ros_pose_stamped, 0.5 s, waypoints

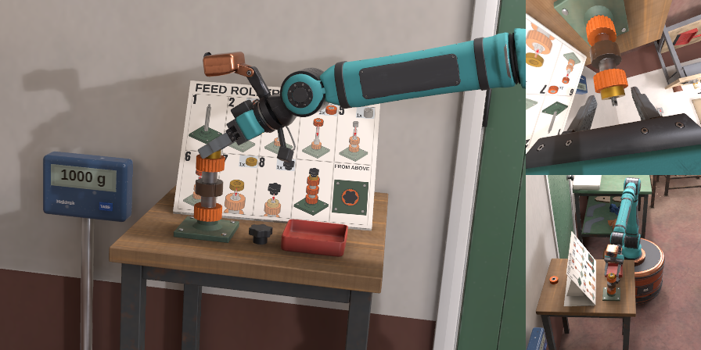R 902 182 173, 80 17 -58, -21 98 0, 62. Base. Camera -6 1515 528, 49 -83 -24, -85 -52 6
pose: {position: {x: 0.9016, y: 0.1822, z: 0.1725}, orientation: {x: -0.093, y: 0.884, z: 0.050, w: 0.455}}
gripper: {position: 0.0618}
base: {forward: 0.0000, left: 0.0000, turn_left: 0.000}

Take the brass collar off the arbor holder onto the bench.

pose: {position: {x: 0.9023, y: 0.1823, z: 0.1722}, orientation: {x: -0.093, y: 0.884, z: 0.049, w: 0.456}}
gripper: {position: 0.0218}
base: {forward: 0.0000, left: -0.0001, turn_left: 0.000}
